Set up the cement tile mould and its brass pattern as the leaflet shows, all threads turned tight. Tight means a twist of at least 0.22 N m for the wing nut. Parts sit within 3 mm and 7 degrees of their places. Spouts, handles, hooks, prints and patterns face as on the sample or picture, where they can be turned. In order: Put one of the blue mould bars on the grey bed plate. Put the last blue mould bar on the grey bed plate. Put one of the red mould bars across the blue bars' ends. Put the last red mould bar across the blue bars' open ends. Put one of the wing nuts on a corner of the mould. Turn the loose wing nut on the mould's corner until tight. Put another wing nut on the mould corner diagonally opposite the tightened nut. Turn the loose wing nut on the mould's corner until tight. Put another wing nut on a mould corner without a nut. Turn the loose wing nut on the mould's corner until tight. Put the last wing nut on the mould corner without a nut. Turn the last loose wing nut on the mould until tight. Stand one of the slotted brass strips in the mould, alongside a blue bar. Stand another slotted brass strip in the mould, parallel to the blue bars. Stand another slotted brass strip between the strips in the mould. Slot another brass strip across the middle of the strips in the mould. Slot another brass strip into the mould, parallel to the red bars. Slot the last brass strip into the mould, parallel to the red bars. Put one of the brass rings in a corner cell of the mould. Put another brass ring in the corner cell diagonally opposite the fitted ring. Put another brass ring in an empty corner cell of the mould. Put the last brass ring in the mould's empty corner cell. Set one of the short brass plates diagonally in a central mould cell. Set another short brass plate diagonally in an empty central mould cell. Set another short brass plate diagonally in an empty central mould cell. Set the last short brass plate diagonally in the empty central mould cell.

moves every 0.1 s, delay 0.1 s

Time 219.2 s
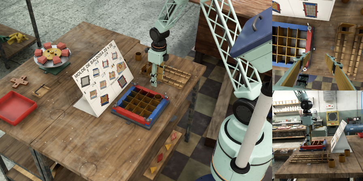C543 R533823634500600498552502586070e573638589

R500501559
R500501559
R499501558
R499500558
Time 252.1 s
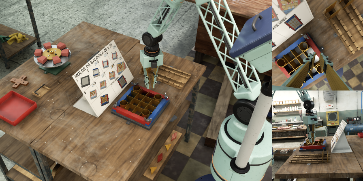C543 R523823622500600498598501521020e567637582

R509500556503516499500
R509501556502516499500
R509500555502515500500
R509501555502515500500
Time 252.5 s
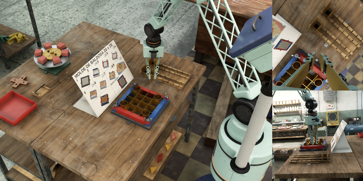C543 R526823645500600498600500499020e571642594

R509501555502516500500
R508501556502516499500
R509501556502516499500
R508500555503516500500
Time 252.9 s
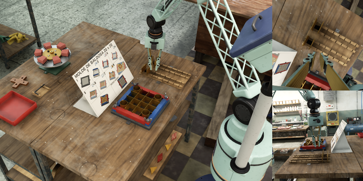C543 R530823667500600498597499476020e574649606

R509501555503516500500
R508500553502515500500
R508502550502514500500
R507503539502511500500
